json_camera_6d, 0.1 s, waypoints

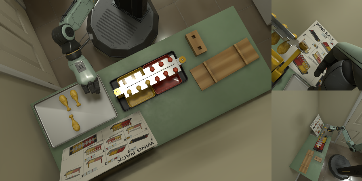R -180 -15 1058, 13 55 83, 45 71 -54, 14, tips 19 33 149, 20 80 150, 8 52 90, -13 49 80. Base. Camera 2028, -1 -12 -99
{"arm": {"position": [-0.180, -0.015, 1.058], "rotation": [0.882, -0.445, 0.159, 0.454, 0.708, -0.540], "gripper": 0.014, "thumb": [0.019, 0.033, 0.149], "index": [0.020, 0.080, 0.150], "middle": [0.008, 0.052, 0.090], "ring": [-0.013, 0.049, 0.080]}, "base": [0.000, 0.000, 0.000]}

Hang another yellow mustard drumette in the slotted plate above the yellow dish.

{"arm": {"position": [-0.218, 0.013, 1.079], "rotation": [0.987, -0.155, 0.046, 0.160, 0.905, -0.394], "gripper": 0.014, "thumb": [0.019, 0.033, 0.149], "index": [0.020, 0.080, 0.150], "middle": [0.008, 0.052, 0.089], "ring": [-0.013, 0.049, 0.080]}, "base": [0.000, 0.000, 0.001]}
